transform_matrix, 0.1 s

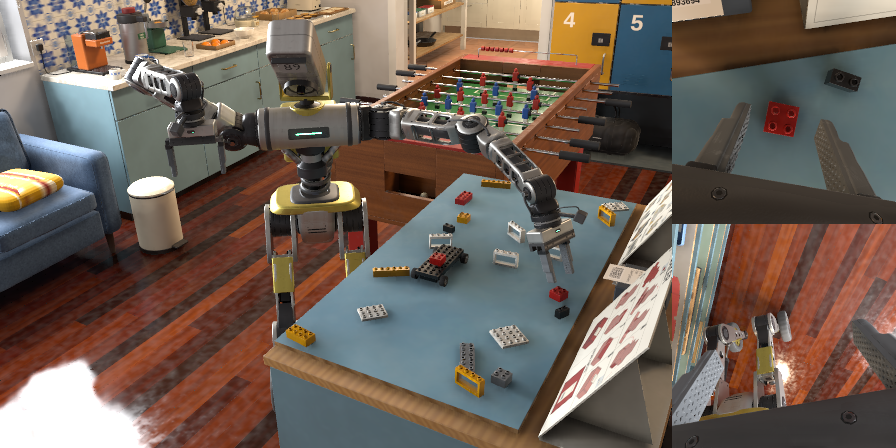R 377 -273 1141, 0 0 -100, 0 -100 0, 110. L 582 586 899, 33 21 -92, 55 -83 0, 56. Base. Camera 1922 48 1743, -89 1 -45, 4 100 -5
right matrix: 1.000 -0.001 0.001 0.377 -0.001 -1.000 0.000 -0.273 0.001 0.000 -1.000 1.141; gripper: 0.110
left matrix: 0.766 0.554 0.327 0.582 0.510 -0.833 0.215 0.586 0.391 0.002 -0.920 0.899; gripper: 0.056
base: 0.000 0.000 0.000

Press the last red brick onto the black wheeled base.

left matrix: 0.768 0.551 0.327 0.582 0.508 -0.834 0.215 0.586 0.391 0.001 -0.920 0.898
